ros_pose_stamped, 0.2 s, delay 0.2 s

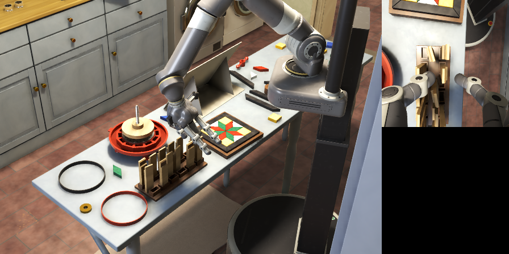R 426 270 948, -19 -19 -96, -88 47 8, 34, tips 0 -30 176, 30 125 157, 0 27 178, -30 124 157. Base. Camera -11 1821 2147, 22 -78 -58, -96 -27 1
pose: {position: {x: 0.4264, y: 0.2703, z: 0.9475}, orientation: {x: 0.515, y: -0.846, z: 0.033, w: 0.135}}
gripper: {position: 0.0335}
thumb: {thumb_x: 0.0000, thumb_y: -0.0299, thumb_z: 0.1757}
index: {index_x: 0.0303, index_y: 0.1246, index_z: 0.1571}
middle: {middle_x: 0.0000, middle_y: 0.0269, middle_z: 0.1784}
ring: {ring_x: -0.0303, ring_y: 0.1245, ring_z: 0.1569}
base: {forward: 0.0000, left: 0.0000, turn_left: 0.000}

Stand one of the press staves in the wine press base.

pose: {position: {x: 0.4269, y: 0.2701, z: 0.9412}, orientation: {x: 0.515, y: -0.846, z: 0.033, w: 0.135}}
gripper: {position: 0.0188}
thumb: {thumb_x: 0.0000, thumb_y: -0.0223, thumb_z: 0.1752}
index: {index_x: 0.0303, index_y: 0.1247, index_z: 0.1564}
middle: {middle_x: 0.0000, middle_y: 0.0201, middle_z: 0.1782}
ring: {ring_x: -0.0303, ring_y: 0.1255, ring_z: 0.1569}
